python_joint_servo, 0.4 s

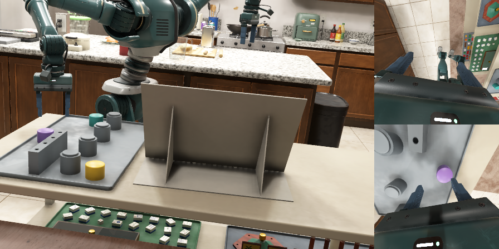R joints 68 132 -100 106 -82 61 17, 87 -618 102, 0 1 -100, -73 -68 0, 69. L joints -22 127 34 117 123 -80 42, 372 282 310, 0 0 -100, 0 -100 0, 110. Torso joints 449. Base. Camera 1040 -1583 494, -43 85 -29, 88 47 8
right.servo_j([1.183, 2.307, -1.745, 1.851, -1.424, 1.066, 0.304])
right.gripper.move(0.069)
left.servo_j([-0.391, 2.217, 0.588, 2.044, 2.149, -1.397, 0.736])
left.gripper.move(0.110)
torso.move(0.449)
base.move(0.000, 0.000, 0.000)

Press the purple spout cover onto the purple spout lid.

right.servo_j([1.200, 2.301, -1.810, 1.781, -1.412, 1.028, 0.227])
